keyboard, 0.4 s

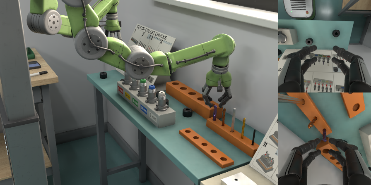R 295 546 1186, 3 97 26, -99 0 12, 22, tips 18 -19 147, 18 19 147, -18 19 147, -18 -19 147. L -142 467 1719, 1 100 0, -45 0 89, 42, tips 18 29 146, 18 -29 147, -18 -29 146, -18 29 146. Base. Camera 655, 0 39 92, 100 1 0

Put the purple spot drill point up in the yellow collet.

R> f16 L> x1
